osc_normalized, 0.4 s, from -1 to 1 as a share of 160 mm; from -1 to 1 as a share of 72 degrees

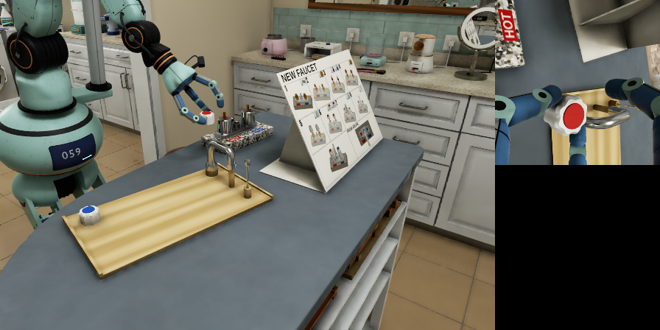R 493 166 986, 64 25 -72, 66 -66 36, 48, tips 0 -26 147, 34 19 147, -27 16 148. Camera 1140 -494 1292, -55 70 -45, 79 62 0

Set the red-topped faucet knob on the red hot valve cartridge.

[-0.227, 0.521, 0.053, 0.011, -0.008, 0.166, 0.54, 0.000, 0.000, 0.000, 0.000, 0.000, 0.000, 0.000, 0.000, 0.000]
